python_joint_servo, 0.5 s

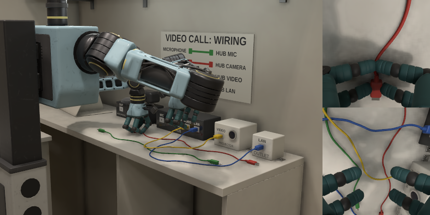R joints 50 63 -59 134 60 -90 56, 405 -202 949, 27 3 -96, 95 14 27, 35, tips 19 -26 110, 19 26 110, -19 25 110, -19 -25 110. L joints 46 29 -63 101 53 -98 75, 434 96 851, 0 0 -100, -96 -27 0, 0, tips 19 5 108, 19 -7 108, -19 -13 108, -19 13 107. Torso joints 723. Base. Camera -564 -1172 1297, 65 73 -20, 75 -66 0
right.servo_j([0.870, 1.105, -1.023, 2.344, 1.053, -1.563, 0.976])
right.gripper.move(0.035)
right.move_thumb(0.019, -0.026, 0.110)
right.move_index(0.019, 0.026, 0.110)
right.move_middle(-0.019, 0.025, 0.110)
right.move_ring(-0.019, -0.025, 0.110)
left.servo_j([0.805, 0.511, -1.098, 1.763, 0.934, -1.711, 1.313])
left.gripper.move(0.000)
left.move_thumb(0.019, 0.005, 0.108)
left.move_index(0.019, -0.007, 0.108)
left.move_middle(-0.019, -0.013, 0.108)
left.move_ring(-0.019, 0.013, 0.107)
torso.move(0.723)
base.move(0.000, 0.000, 0.000)

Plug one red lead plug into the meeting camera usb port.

right.servo_j([0.880, 1.055, -1.035, 2.329, 1.046, -1.595, 0.996])
right.move_middle(-0.019, 0.026, 0.110)
right.move_ring(-0.019, -0.026, 0.110)
left.servo_j([0.809, 0.551, -1.075, 1.819, 0.961, -1.740, 1.310])
left.move_thumb(0.019, -0.009, 0.096)
left.move_index(0.019, 0.013, 0.089)
left.move_middle(-0.019, 0.006, 0.090)
left.move_ring(-0.019, -0.006, 0.090)
